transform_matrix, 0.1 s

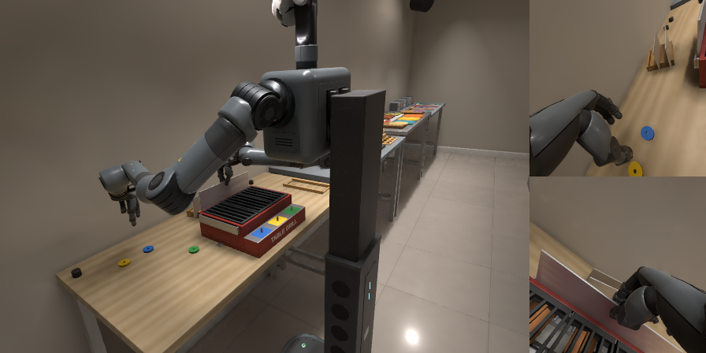R 527 -97 190, 10 2 -99, 99 -2 10, 0, tips 17 39 123, 24 53 125, 6 54 124, -14 43 56. L 620 308 169, 0 0 -100, -81 59 0, 52, tips 17 -12 124, 27 -81 125, 6 -81 124, -13 -40 66. Base. Camera -381 810 656, 57 -75 -33, -81 -58 -6
right matrix: 0.018 0.994 0.105 0.527 1.000 -0.020 0.019 -0.097 0.021 0.104 -0.994 0.190; gripper: 0.000; thumb: 0.017 0.039 0.123; index: 0.024 0.053 0.125; middle: 0.006 0.054 0.124; ring: -0.014 0.043 0.056
left matrix: -0.585 -0.811 -0.004 0.620 -0.811 0.585 0.003 0.308 0.000 0.005 -1.000 0.169; gripper: 0.052; thumb: 0.017 -0.012 0.124; index: 0.027 -0.081 0.125; middle: 0.006 -0.081 0.124; ring: -0.013 -0.040 0.066
base: 0.000 0.000 0.000

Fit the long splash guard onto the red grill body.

right matrix: 0.017 0.994 0.104 0.528 1.000 -0.019 0.011 -0.094 0.013 0.104 -0.995 0.182; thumb: 0.022 0.068 0.109; index: 0.023 0.035 0.117; middle: 0.006 0.042 0.117
left matrix: -0.585 -0.811 -0.003 0.619 -0.811 0.585 0.002 0.308 0.000 0.004 -1.000 0.169
